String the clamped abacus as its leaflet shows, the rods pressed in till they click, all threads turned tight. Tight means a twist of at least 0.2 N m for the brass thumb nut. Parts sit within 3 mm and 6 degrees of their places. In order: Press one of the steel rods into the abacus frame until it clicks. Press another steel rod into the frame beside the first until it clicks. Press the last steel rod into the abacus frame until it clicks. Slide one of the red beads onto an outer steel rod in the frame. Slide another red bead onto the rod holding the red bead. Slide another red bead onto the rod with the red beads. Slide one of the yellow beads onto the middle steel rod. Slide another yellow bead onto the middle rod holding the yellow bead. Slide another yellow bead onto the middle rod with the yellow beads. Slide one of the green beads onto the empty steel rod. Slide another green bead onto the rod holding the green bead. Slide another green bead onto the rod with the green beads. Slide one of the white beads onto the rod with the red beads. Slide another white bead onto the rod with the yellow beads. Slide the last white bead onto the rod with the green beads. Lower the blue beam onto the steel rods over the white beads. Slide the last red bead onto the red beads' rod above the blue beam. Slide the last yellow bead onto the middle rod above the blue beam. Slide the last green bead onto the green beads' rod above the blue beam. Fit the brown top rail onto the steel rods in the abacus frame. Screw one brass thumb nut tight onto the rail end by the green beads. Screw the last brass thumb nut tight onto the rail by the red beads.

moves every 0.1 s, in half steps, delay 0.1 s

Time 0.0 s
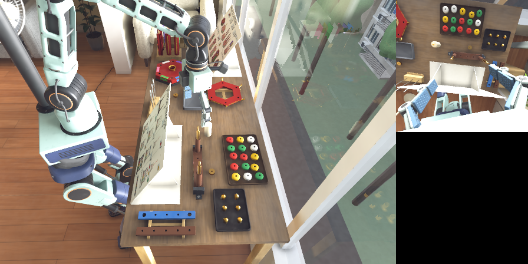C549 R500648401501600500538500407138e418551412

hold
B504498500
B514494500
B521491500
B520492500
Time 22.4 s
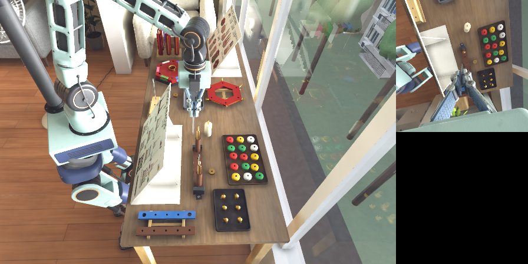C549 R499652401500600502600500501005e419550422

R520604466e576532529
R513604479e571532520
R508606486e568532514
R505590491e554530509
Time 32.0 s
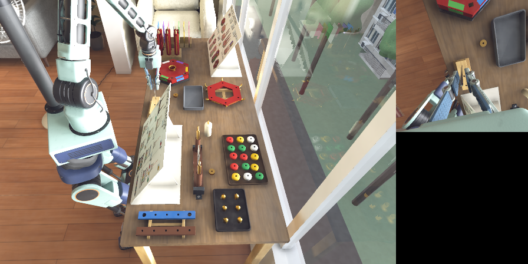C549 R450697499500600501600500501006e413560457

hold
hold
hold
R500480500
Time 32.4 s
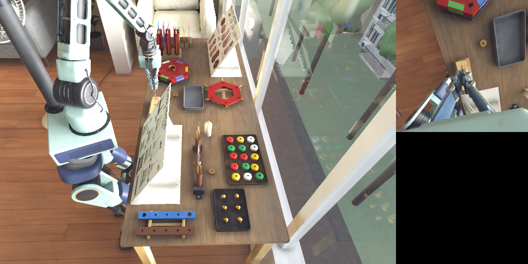C549 R450697499500600501600500501005e413560457

R500458500
R500428500
R500406500
R502394498
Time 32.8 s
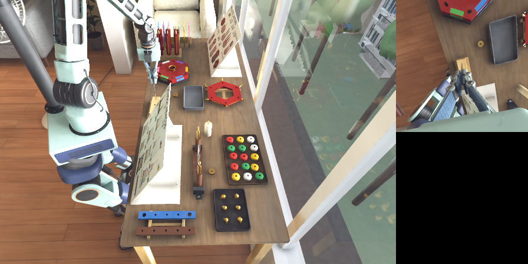C549 R450682499501600501600499501005e409554447

R507394493
R511394484
R515396473
R522404462
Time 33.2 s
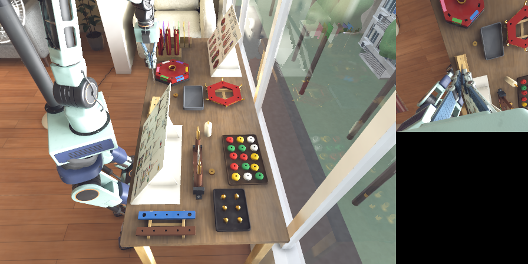C549 R452659495501600501600499501005e406549431

R528410452
R536416441
R541426434
R544438427
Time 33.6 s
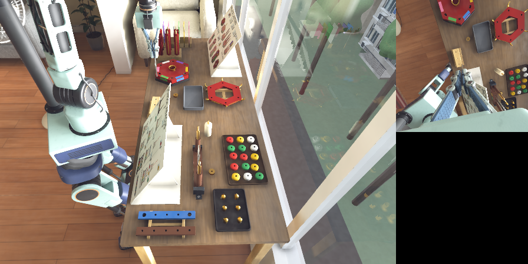C549 R458642485501600502600499501005e405548420

R547444421
R550454414
R551464412e498502464
R555476409e501502469
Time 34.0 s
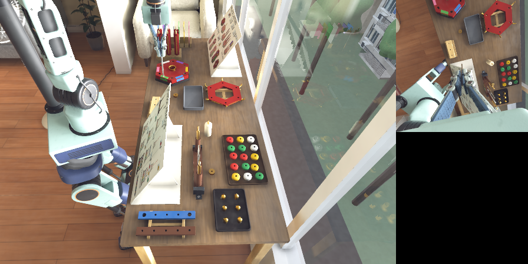C549 R468631466500600502600500501005e403548410

R553486409
R555494407
R555504407
R553516411
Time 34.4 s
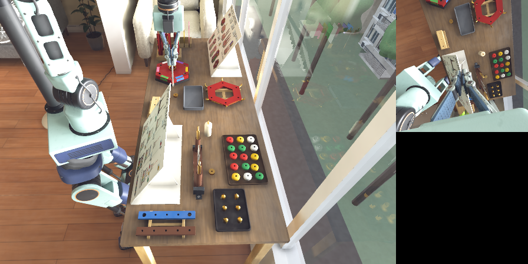C549 R481629443500600502600500501005e403548406

R553528411
R552540414
R548550418
R545562423
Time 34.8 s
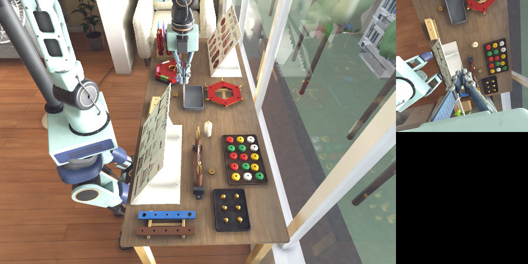C549 R492637424500600502600500501005e408548414

R540572430
R536580439e559516569
R531588448e566522565
R525598457e572528552
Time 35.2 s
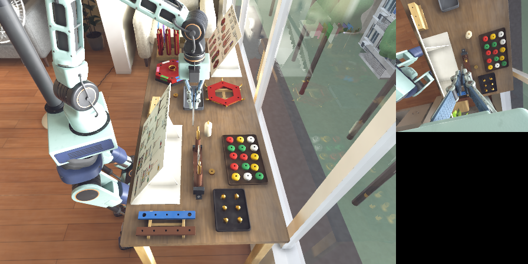C549 R499652412500600501600500501005e417550425

R520602466e572530538
R512606478e570532528
R508604486e565534521
R505588493e553530515
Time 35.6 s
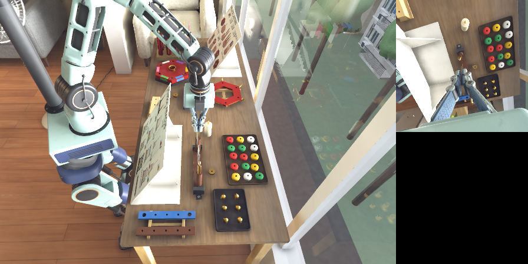C549 R503674405500600501600500501005e434557435

R501570496
R502540500
R500516502
R498504502
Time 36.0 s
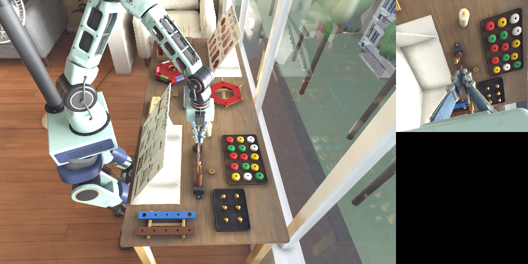C549 R504687404501600501600499501005e444562437

hold
R500500500
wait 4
R500510500
R500518500
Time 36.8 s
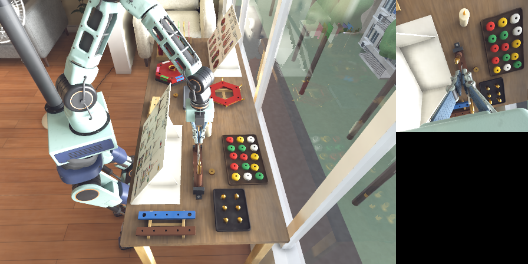C549 R504687404501600501600499501005e444563437

R500520500
R500516502
R500520500
R500526500
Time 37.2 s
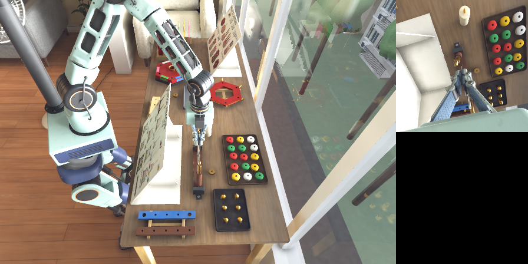C549 R504691404501600501600499501005e447564437

R500524500
R498518500
R498516500
R500520500
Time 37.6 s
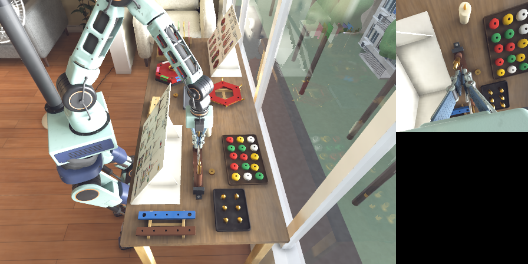C549 R504695404501600501600499501005e449566436

R500522500
hold
hold
hold
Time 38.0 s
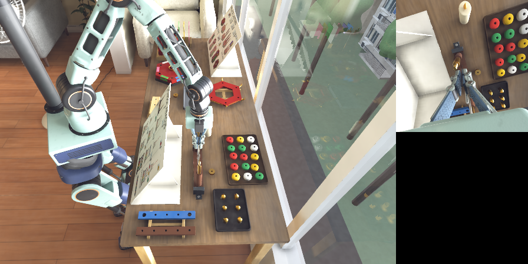C549 R504696404501600501600499501005e449566436

R500510500
R500506500
R500500500
R500498500
R500496500
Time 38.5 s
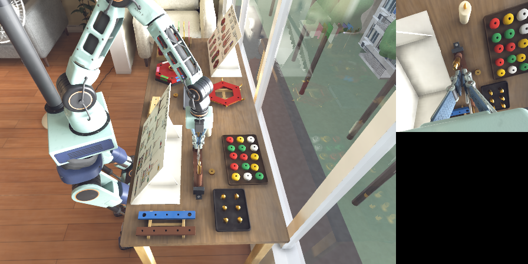C549 R504696404501600501600499501005e449566436

hold
hold
R500500500
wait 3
R500500500500500500524
hold
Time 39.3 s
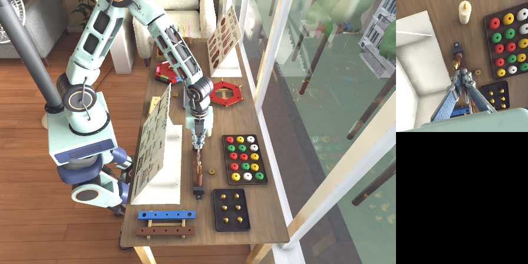C549 R504696404501600501600499501008e449566436

hold
hold
hold
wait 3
R500482500
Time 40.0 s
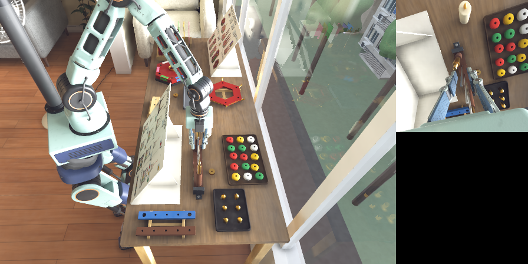C549 R504696404501600501600499501030e449566436

R500458500
R502430502500502500500
R506416499500504500505
R520428496500514500500
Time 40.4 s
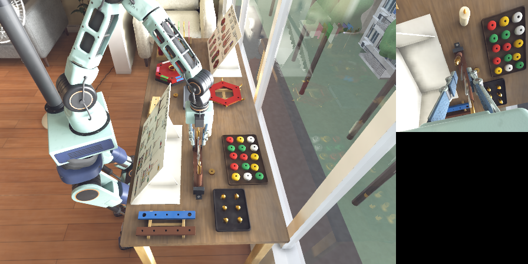C549 R504685404501600501600499500030e441560435

R535452494500524502510e506508511
R555494492500530502500e545532523
R569528490500532500500
R569548488500534500500
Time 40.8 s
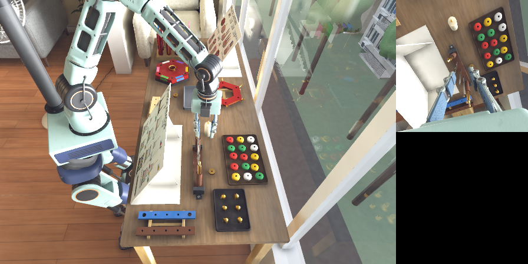C549 R513678402501600501598500481040e448566438

R565554488500536500500
R561558489500536500500
R561562489500536498503
R557562488500536498503e558568506
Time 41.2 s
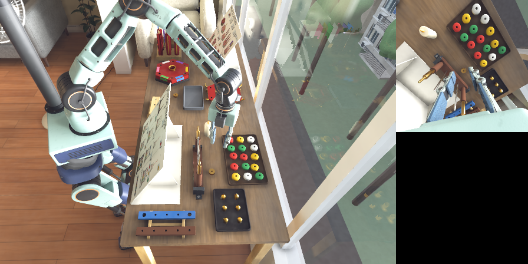C549 R526688400499600501591501459040e460576439

R555564490500536498500
R553568491498534498500
R549566491500534498500
R537558493500530498500
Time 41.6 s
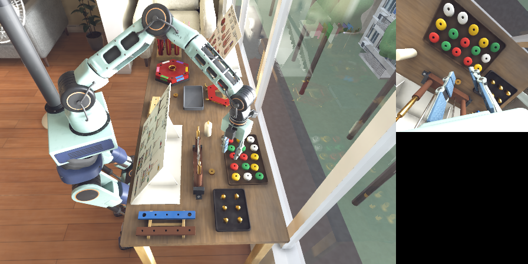C549 R539704397499600500575501434043e476596438

R525548493500522498500
R514528498500512498500
R506512499500506498500
hold
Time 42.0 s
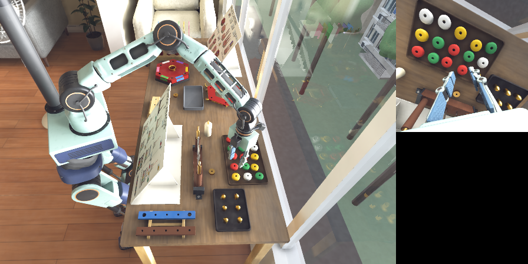C549 R544712396499600500564500423043e479602437

hold
R500500500
hold
hold
hold
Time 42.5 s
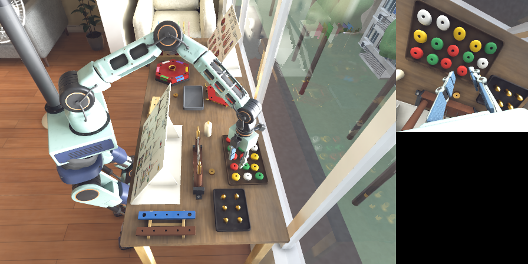C549 R545713396500600500564500423043e479602437

R498512500
R498524500
R498536500
R498538500e509524503
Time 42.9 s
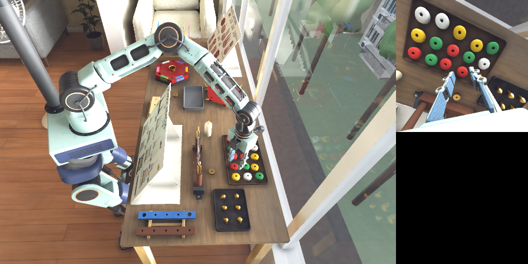C549 R544717396500600500564500423043e480604437

R498528500e507520505
R500514502
R500504500
hold
